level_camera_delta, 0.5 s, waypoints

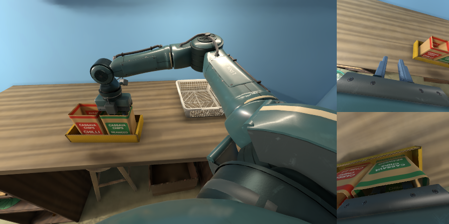R -191 355 363, 0 100 0, 100 0 1, 34. L -522 234 192, -2 69 72, 100 0 4, 30. Base. Head -41 40. Camera 411, 0 64 77, 100 0 0

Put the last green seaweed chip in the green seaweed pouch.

R500499500500500500520 L500500500500500500500 B500500500 E501500
